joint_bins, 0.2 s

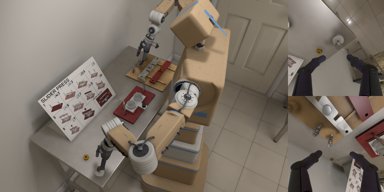R joints 112 50 -119 129 -54 -14 45, 389 -244 145, 35 21 -91, -49 87 1, 74, tips 0 -46 146, 0 45 147. L joints 102 77 -115 119 -67 -28 68, 367 488 97, 37 20 -91, -49 87 0, 56, tips 0 37 146, 0 -36 147. Torso joints 572. Base. Camera 3 922 1200, 19 -62 -76, -96 -29 0

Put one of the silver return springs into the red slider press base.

136 159 118 125 128 131 112 150 128 128 128 128 128 128 129 128 128 128 127 129 128 113 128 128 128 128 128 128 127 128 128 128
